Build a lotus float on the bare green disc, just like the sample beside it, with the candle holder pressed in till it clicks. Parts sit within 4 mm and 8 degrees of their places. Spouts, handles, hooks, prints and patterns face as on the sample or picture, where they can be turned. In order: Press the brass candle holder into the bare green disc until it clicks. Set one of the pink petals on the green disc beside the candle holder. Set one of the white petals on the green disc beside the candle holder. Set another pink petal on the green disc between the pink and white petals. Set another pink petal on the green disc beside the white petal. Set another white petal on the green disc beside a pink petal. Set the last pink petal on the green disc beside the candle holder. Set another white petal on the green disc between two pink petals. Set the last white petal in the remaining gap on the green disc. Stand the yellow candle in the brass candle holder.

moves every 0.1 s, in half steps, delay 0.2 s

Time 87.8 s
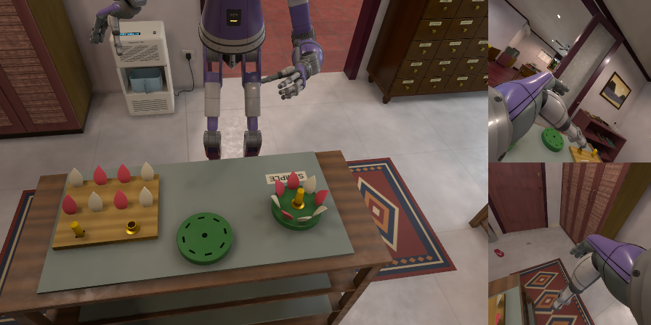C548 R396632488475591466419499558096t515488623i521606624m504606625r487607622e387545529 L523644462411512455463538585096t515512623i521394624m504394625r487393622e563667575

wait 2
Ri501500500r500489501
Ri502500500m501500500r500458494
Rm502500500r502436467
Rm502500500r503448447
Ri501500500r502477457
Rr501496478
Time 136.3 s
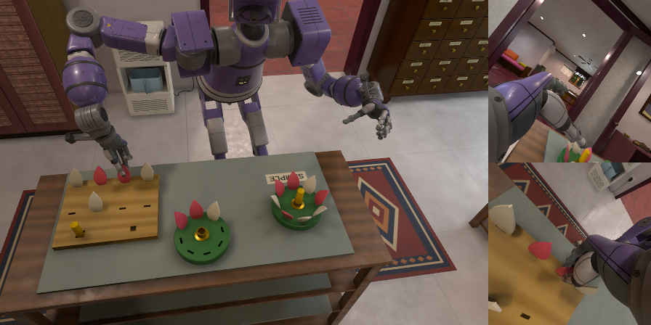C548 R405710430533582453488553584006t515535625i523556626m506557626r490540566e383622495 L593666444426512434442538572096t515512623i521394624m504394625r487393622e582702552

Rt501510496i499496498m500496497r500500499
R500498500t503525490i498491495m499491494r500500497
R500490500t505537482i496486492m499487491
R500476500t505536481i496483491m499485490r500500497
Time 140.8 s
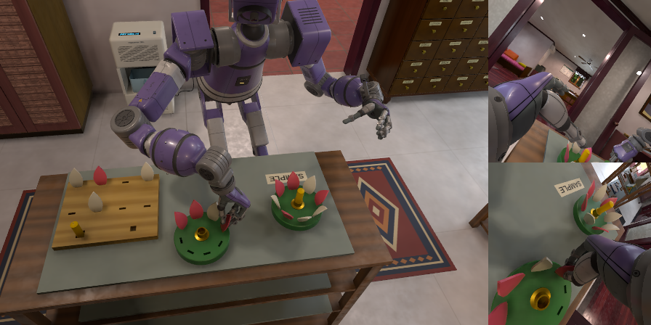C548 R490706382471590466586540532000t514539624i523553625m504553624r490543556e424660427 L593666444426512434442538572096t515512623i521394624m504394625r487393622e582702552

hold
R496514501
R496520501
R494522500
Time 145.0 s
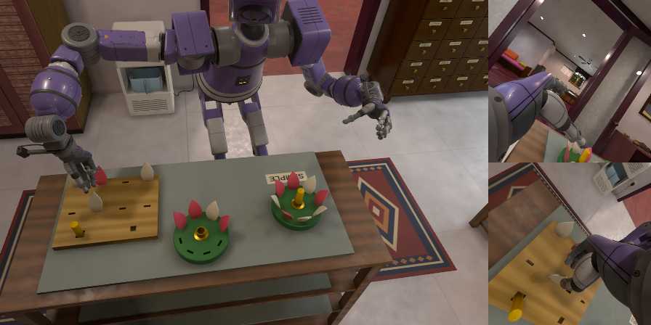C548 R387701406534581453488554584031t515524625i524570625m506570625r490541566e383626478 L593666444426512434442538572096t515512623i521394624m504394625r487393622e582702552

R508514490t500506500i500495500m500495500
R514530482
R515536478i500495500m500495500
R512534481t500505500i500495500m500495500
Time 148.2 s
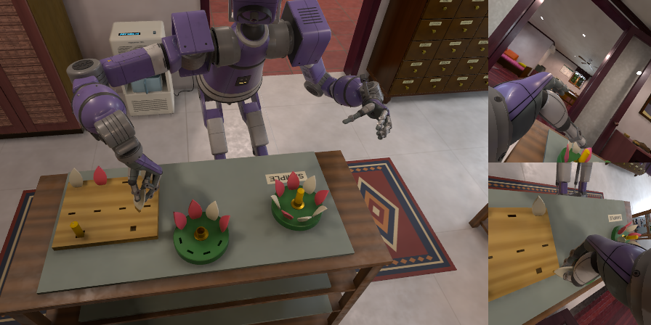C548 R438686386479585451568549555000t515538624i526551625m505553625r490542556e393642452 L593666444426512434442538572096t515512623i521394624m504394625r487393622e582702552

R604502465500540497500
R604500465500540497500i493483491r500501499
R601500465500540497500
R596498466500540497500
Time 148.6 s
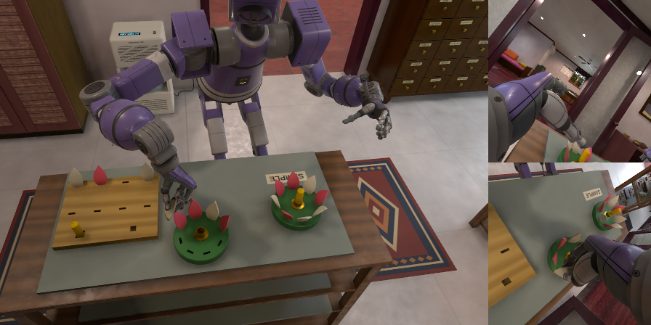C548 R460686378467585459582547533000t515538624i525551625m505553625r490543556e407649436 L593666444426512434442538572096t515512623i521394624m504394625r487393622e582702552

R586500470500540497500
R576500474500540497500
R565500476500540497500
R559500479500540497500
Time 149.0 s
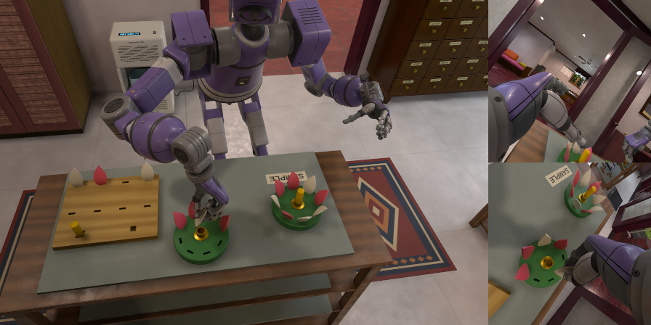C548 R478686372458586471589546508000t514538624i523552625m505553624r490543556e423651425 L593666444426512434442538572096t515512623i521394624m504394625r487393622e582702552

R549500483499540499500
R540502485499538499500
R532516487497538497500
R520532490497536497500
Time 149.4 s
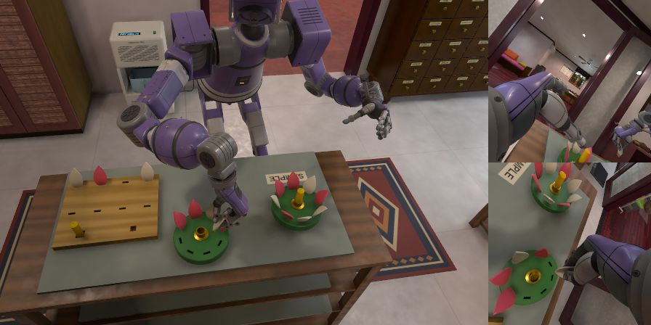C548 R489686369452586484587545481000t514538624i523552625m505553624r490543556e435652420 L593666444426512434442538572096t515512623i521394624m504394625r487393622e582702552

R510554493499530499500
R503566497500520497500
R500556500500510500500
R500538500
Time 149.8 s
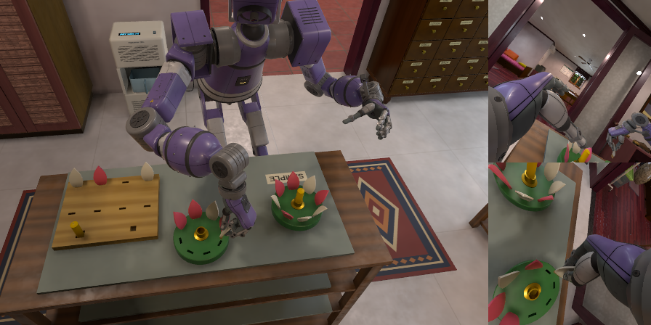C548 R492696368451587494582543462000t514538624i523552625m505553624r490543556e438656421 L593666444426512434442538572096t515512623i521394624m504394625r487393622e582702552

R501518501
hold
hold
hold
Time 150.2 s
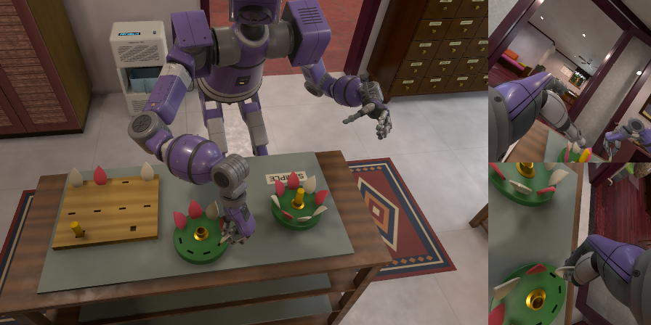C548 R492701368451587495581544461000t514538624i523552625m505553624r490543556e438659421 L593666444426512434442538572096t515512623i521394624m504394625r487393622e582702552

R496502501503498497500
R489506502506498495500
R487506504506498495500
R490506504506498495500
R494508503
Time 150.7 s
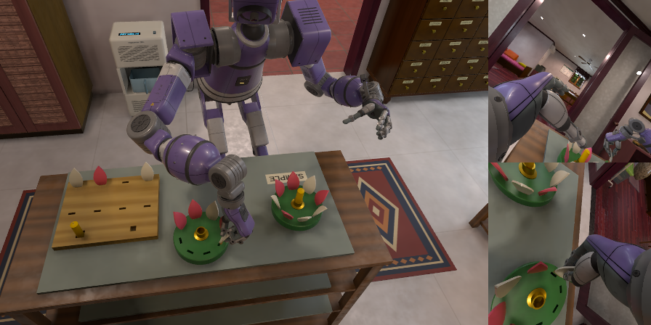C548 R490702368453588497582543463000t514538624i523552625m505553624r490543556e436659422 L593666444426512434442538572096t515512623i521394624m504394625r487393622e582702552

R499512501
R500514500
R500516500
R499516501
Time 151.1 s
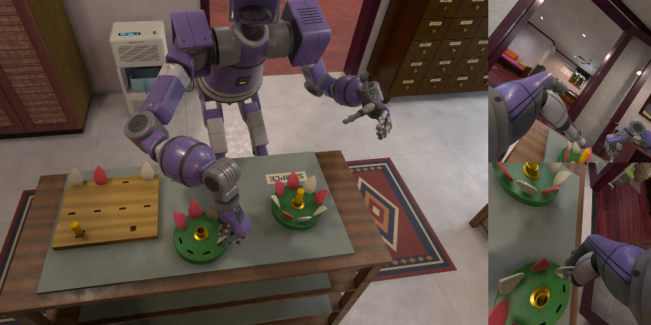C548 R490704369454589498583542464000t514538624i523552625m505553624r490543556e435660423 L593666444426512434442538572096t515512623i521394624m504394625r487393622e582702552

R497520503501500501500
Re494498503
hold
hold
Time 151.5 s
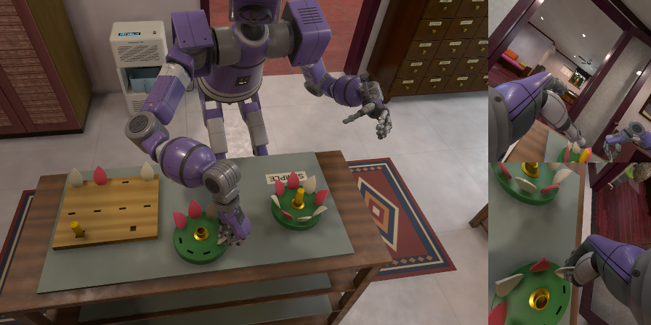C548 R490705368454589497583542464000t513538623i523551625m505553624r490543556e435660422 L593666444426512434442538572096t515512623i521394624m504394625r487393622e582702552

hold
R496500504
R500484503
R506480497
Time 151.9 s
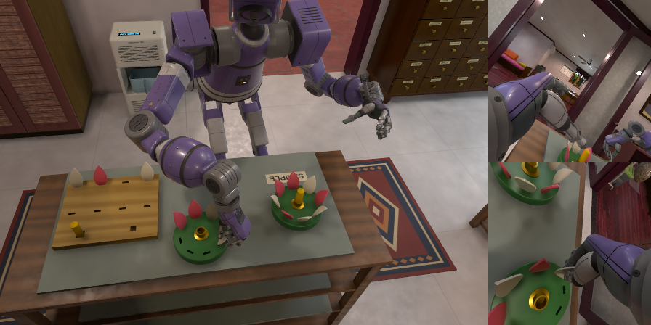C548 R490705368454589498583542464000t513538623i523551625m505553625r490543556e435659422 L593666444426512434442538572096t515512623i521394624m504394625r487393622e582702552

R514480495t506535482m500484491
R512490495
hold
hold
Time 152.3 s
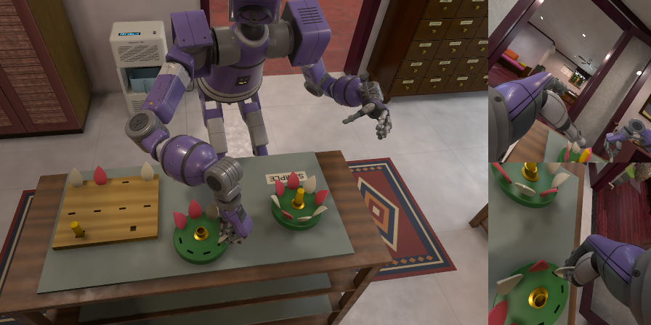C548 R491701368454589498583542464000t514538624i523552625m505553625r490543556e437658421 L593666444426512434442538572096t515512623i521394624m504394625r487393622e582702552

hold
R497504503497504500500
R491506505494508500500
R488508505492508500500
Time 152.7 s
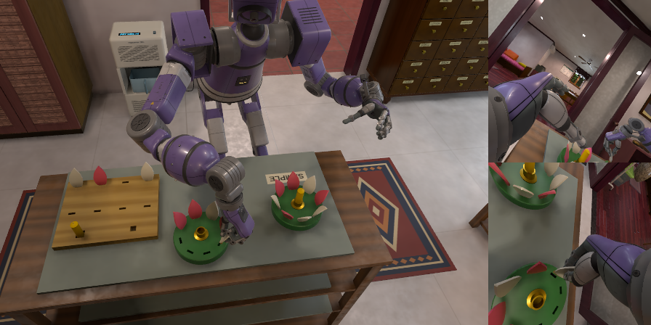C548 R491702368454589498583542463000t513538624i523552625m505553625r490543556e437658421 L593666444426512434442538572096t515512623i521394624m504394625r487393622e582702552

R493506504494506500500
R496510501497504500500
R497512500
R499514501
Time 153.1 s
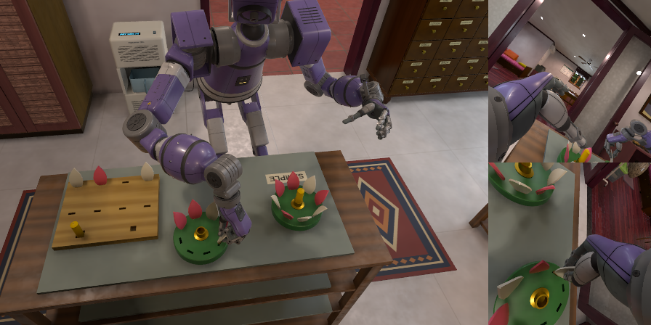C548 R490703369454589497581540458000t513538624i523552625m505553625r490543556e434659423 L593666444426512434442538572096t515512623i521394624m504394625r487393622e582702552

R499514501
R499516501
R499518501
R499512501
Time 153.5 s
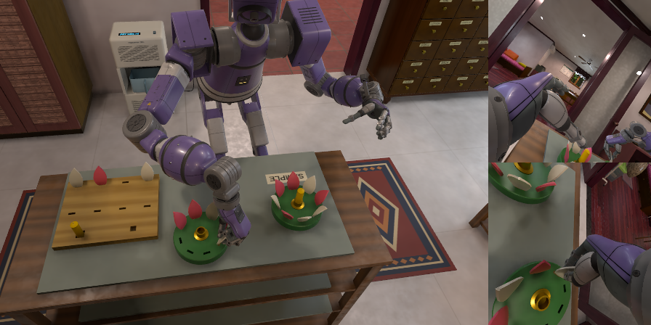C548 R490706369454589496581540457000t513538624i523552625m505553625r490543556e433660423 L593666444426512434442538572096t515512623i521394624m504394625r487393622e582702552

hold
hold
hold
R497514503t505534482m500484490
R496520504
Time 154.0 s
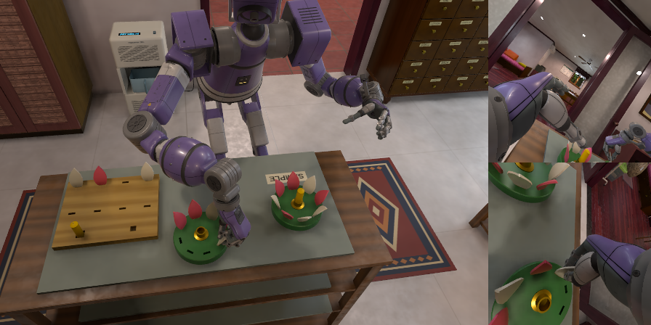C548 R490706369454589496581540457000t513538624i523552625m505553625r490543556e433661423 L593666444426512434442538572096t515512623i521394624m504394625r487393622e582702552

R496522504
R496520504
R494518503
R494518503
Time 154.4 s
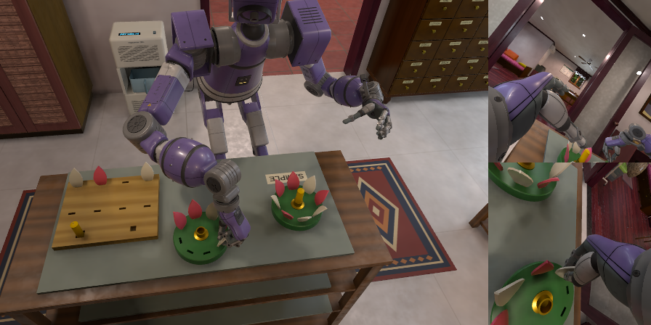C548 R490708369454589496581539457000t513538624i523551625m506553624r490543556e433661424 L593666444426512434442538572096t515512623i521394624m504394625r487393622e582702552

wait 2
R497508500t503519493i498491496m499492496
R500498500t501500500i500499500m500499500
R504488499t500499500i500501500m500501500
R508476500t499499500i500501500m500501500
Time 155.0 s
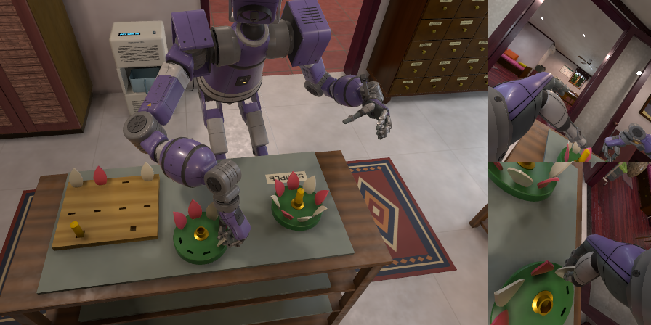C548 R490708369454589496581540457000t513537624i523552625m506554624r490543556e434661424 L593666444426512434442538572096t515512623i521394624m504394625r487393622e582702552

R517450501t499499499i500502499m500502499
R522434504500496500500t500498499i500502499m500502499
R521432505501486501500t501492500i500511500m500508499r500498504
R511444509501474501500t501488501i500516501m500514501r500497506
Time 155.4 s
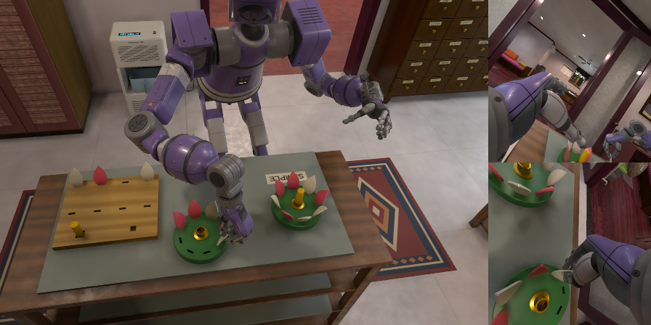C548 R493699369454589496581540458005t513536623i523555625m507557624r490543556e436658422 L593666444426512434442538572096t515512623i521394624m504394625r487393622e582702552

R492468512500468503500t501490501i500513501m500512501r500498507
R474488519500464503500t501494501i500506500r500499506
R458500528500460503500r500500504
R445502534501460501500t501499500r500500503
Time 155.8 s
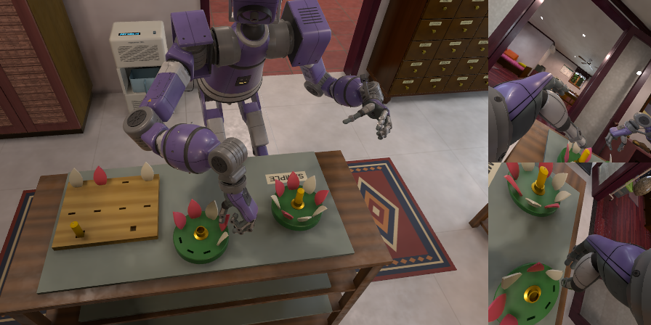C548 R492691371455588486588542477030t514524624i524570626m507570625r490541563e434655422 L593666444426512434442538572096t515512623i521394624m504394625r487393622e582702552

R434502541501462501500
R423504546501460504500
R414506551501460504500
R408506554500462503500e410476565
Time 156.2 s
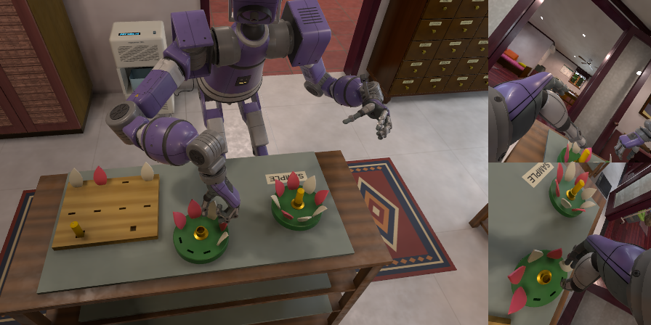C548 R478692379459587473590544505031t515524624i524570625m507570625r490541566e418654429 L593666444426512434442538572096t515512623i521394624m504394625r487393622e582702552

R402506556500462503500e409466575
R405504556500462503500
R407504555500460503500
R404504555500460503500
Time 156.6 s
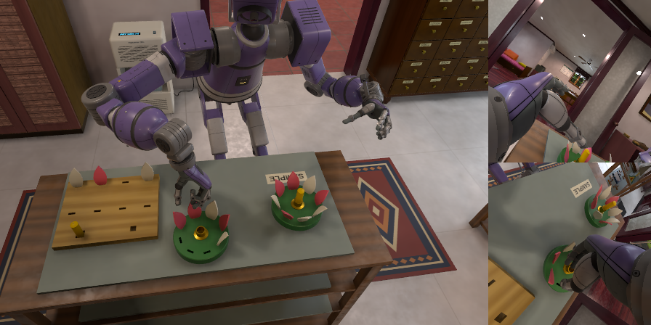C548 R458693391467586461584545529031t515524624i524570625m507570625r490541566e399648444 L593666444426512434442538572096t515512623i521394624m504394625r487393622e582702552

R404504555500460503500
R402504556500460503500
R404504555500462503500
R404504555499460501500
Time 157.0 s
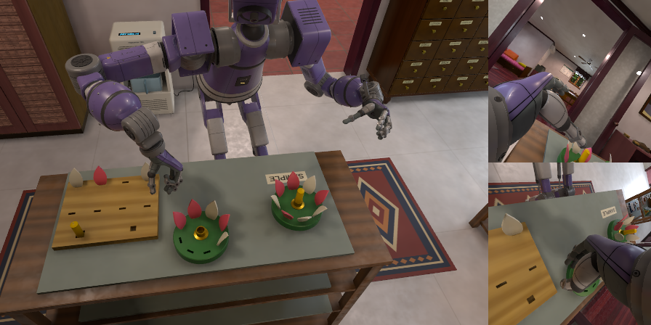C548 R438693402478585452571547552031t515524624i524570625m507570625r490541566e387635465 L593666444426512434442538572096t515512623i521394624m504394625r487393622e582702552

R404506555499460501500
R404506552499460501500e493454579
R404504552498460504500
R403504553497460503500
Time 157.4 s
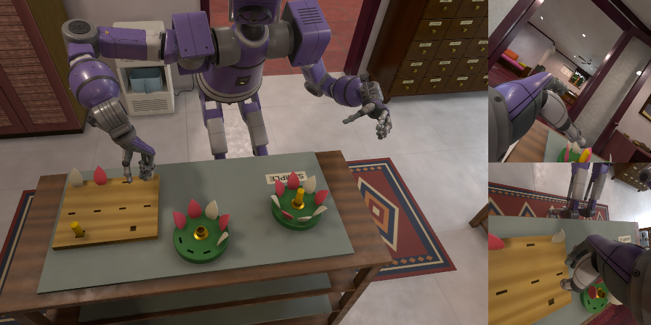C548 R418694414493585447553548570031t515524624i524570625m507570625r490541566e383622483 L593666444426512434442538572096t515512623i521394624m504394625r487393622e582702552

R405504553499460501500
R408504551499460501500
R416504547497458503500e505494544
R427504539497460503500
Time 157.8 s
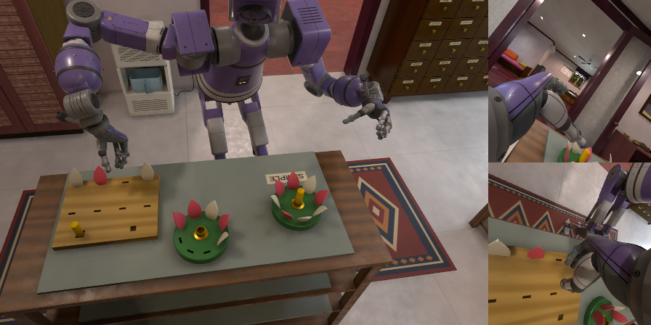C548 R398695425508584446530550581031t515524624i524570625m507570625r490541566e384616497 L593666444426512434442538572096t515512623i521394624m504394625r487393622e582702552

R438504532497460503500
R449504524499460501500
R464510514499460501500
R477520505499464501500
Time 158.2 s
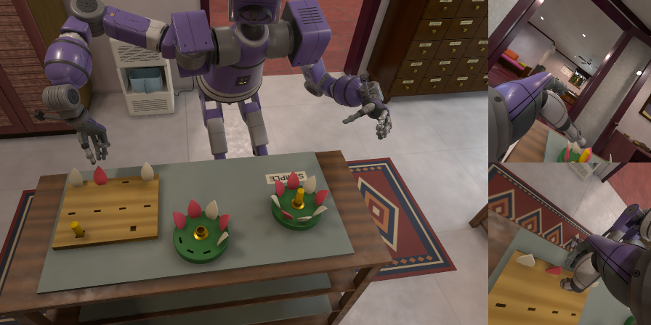C548 R385696432523582448505552585031t515524624i524570625m507570625r490541566e385616502 L593666444426512434442538572096t515512623i521394624m504394625r487393622e582702552

R490522498499476501500
R499520496499488501500
R502512496500494500500
R503504497500498500500
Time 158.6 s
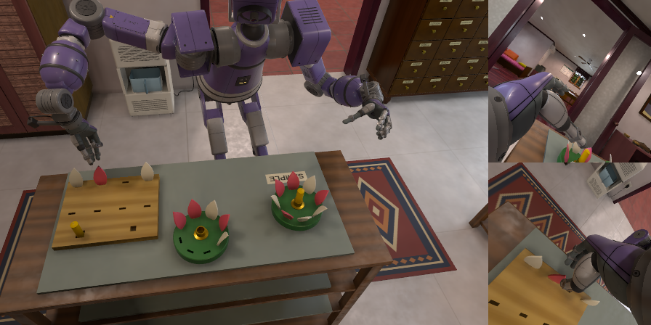C548 R383700433532582453489553584031t515524624i524570625m507570625r490541566e384617500 L593666444426512434442538572096t515512623i521394624m504394625r487393622e582702552

hold
R500500500
R500502500t500503500i500498500m500498500
R505514493t500505500i500496500m500496500
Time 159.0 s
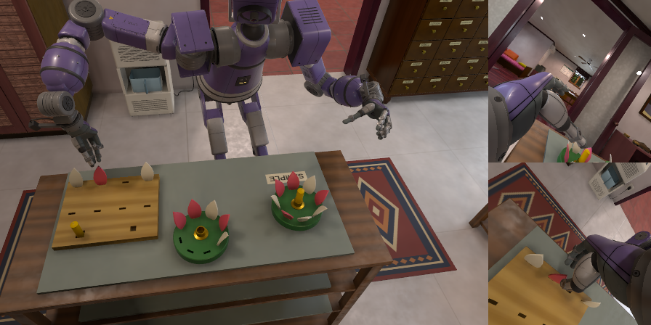C548 R383700432533582453488553584031t515524624i524570625m507570625r490541566e384617500 L593666444426512434442538572096t515512623i521394624m504394625r487393622e582702552

R511528485i500496500m500496500e494520481
R514534479t500504500i500495500m500495500
R514534479t500504500i500495500m500496500
R511528485t500504500i500495500m500495500
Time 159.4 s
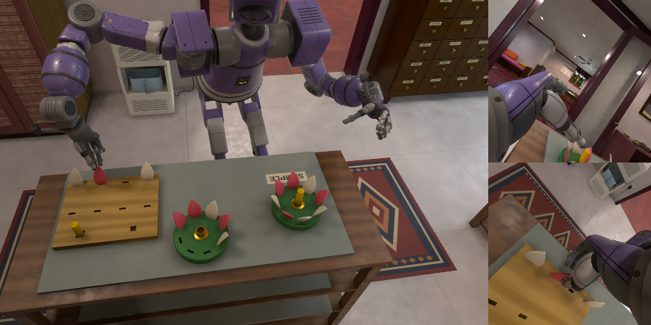C548 R385705430533582453488553584022t515528624i524565625m507566625r490541566e383620497 L593666444426512434442538572096t515512623i521394624m504394625r487393622e582702552

R506520489t500504500i500495500m500495500
R503510494t500504500i500495500m500495500
Rt500504500i500495500m500495500
Rt500504500i500495500m500495500
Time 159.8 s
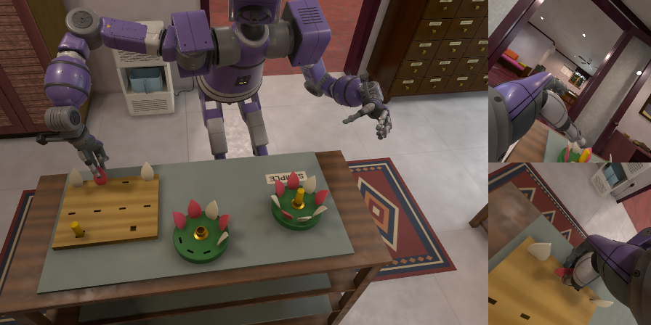C548 R387710427533582453488553584011t515533624i524559625m507560625r490541566e383622493 L593666444426512434442538572096t515512623i521394624m504394625r487393622e582702552

Rt500504500i500495500m500495500
Rt500499500i500495500m500495500
R500498500t500502500i500498500m499500500
R500488500t501515495i498494497m499495497r500500499
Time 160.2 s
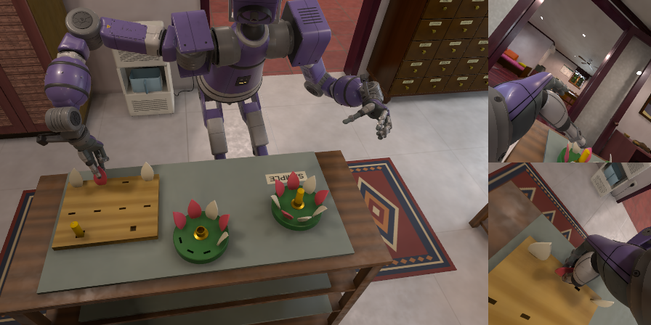C548 R387710427533582453488553584004t515535625i524554626m507554625r490541566e383622493 L593666444426512434442538572096t515512623i521394624m504394625r487393622e582702552

R500474500t503530487i497489494m499489493r500500497
R501456499500494500500t505537480i496483491m499484490
R502444496500484500500t505534481r500500497
R505454493500474500500t505533482i496481491m498483490r500500497
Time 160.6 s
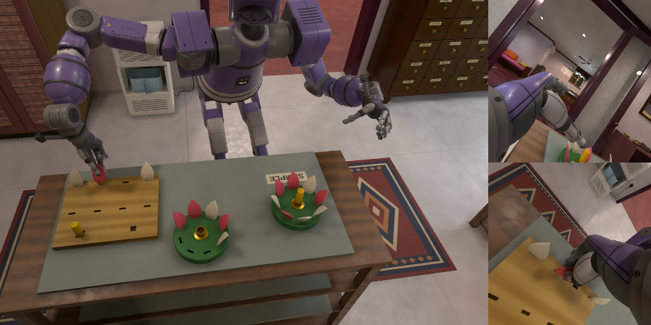C548 R387704427533582453487553584000t515539624i523553625m507553624r490541563e383621495 L593666444426512434442538572096t515512623i521394624m504394625r487393622e582702552

R508470488501464499500i499479490m499484491
R512488484503460500500t504532483r500500497
R517498480501460501500e496520474
R522500474501460501500i496480490r500501497
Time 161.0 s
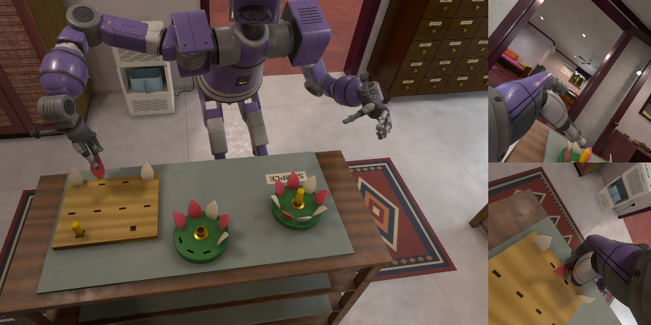C548 R389697425543582464467552579000t516540623i523554625m507553624r490541560e383620493 L593666444426512434442538572096t515512623i521394624m504394625r487393622e582702552

R527500470501460501500
R531502466501460501500
R534500463500462500500t503532483i495481491r500501498
R540500458501460501500
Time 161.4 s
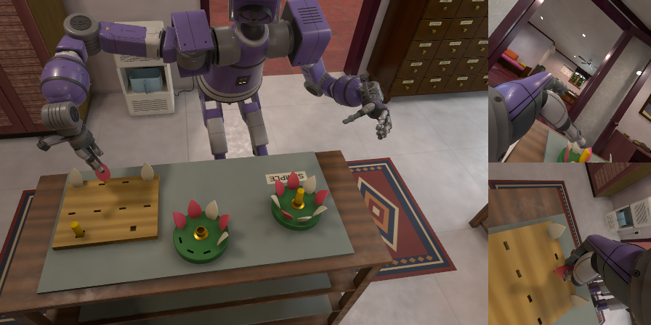C548 R394697420551583479445551566000t516539623i524553625m507553625r490542557e383624485 L593666444426512434442538572096t515512623i521394624m504394625r487393622e582702552

R546500456501462501500
R552500450501462501500
R556500446501460501500
R562500441500460503500
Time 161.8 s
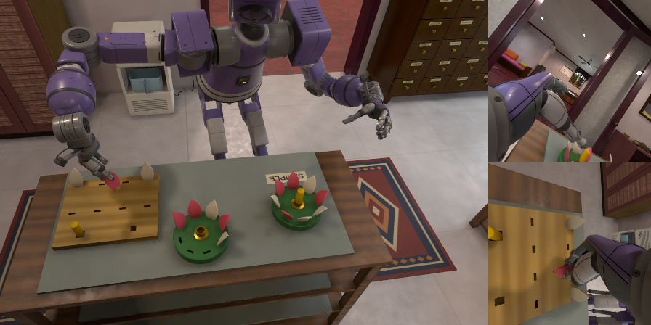C548 R404697411555584495428550548000t516539623i525553625m507553625r490542556e384630474 L593666444426512434442538572096t515512623i521394624m504394625r487393622e582702552

R562500438499462501500
R571500433499460501500
R574500430500460503500
R576500429500462503500
